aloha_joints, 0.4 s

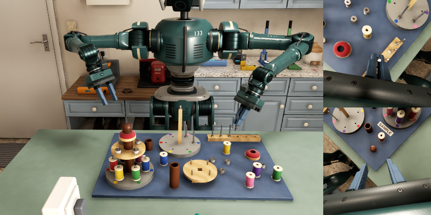R joints 116 91 -114 124 -78 66 -25, 382 -313 190, 27 39 -88, 82 -57 -1, 45. L joints 98 70 -115 122 -91 45 -11, 414 208 110, 25 -43 -87, -87 -50 0, 5. Torso joints 469. Base. Camera 1435 -65 643, -91 -3 -42, -3 100 -1
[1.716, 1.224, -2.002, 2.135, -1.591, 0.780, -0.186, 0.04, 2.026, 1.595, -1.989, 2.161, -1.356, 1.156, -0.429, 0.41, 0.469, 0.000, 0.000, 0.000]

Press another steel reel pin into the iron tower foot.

[1.739, 0.904, -1.974, 2.011, -1.616, 0.759, 0.051, 0.00, 2.030, 1.595, -1.985, 2.162, -1.352, 1.162, -0.427, 0.41, 0.467, 0.000, 0.000, 0.000]
